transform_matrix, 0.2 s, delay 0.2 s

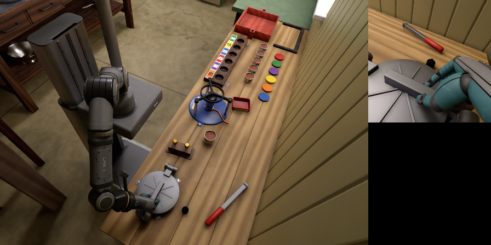R 396 -286 54, 0 50 -87, 100 1 0, 4, tips 13 27 104, 13 51 105, 5 37 55. Base. Camera 562 -490 908, -21 54 -82, 90 44 6
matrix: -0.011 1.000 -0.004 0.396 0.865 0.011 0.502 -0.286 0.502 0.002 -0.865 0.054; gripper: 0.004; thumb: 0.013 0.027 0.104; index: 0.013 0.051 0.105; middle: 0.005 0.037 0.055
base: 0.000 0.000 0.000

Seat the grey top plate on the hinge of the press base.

matrix: -0.010 1.000 -0.004 0.393 0.865 0.011 0.501 -0.284 0.501 0.001 -0.865 0.055; gripper: 0.000; thumb: 0.017 0.058 0.089; index: 0.020 0.019 0.088; middle: 0.005 0.037 0.053
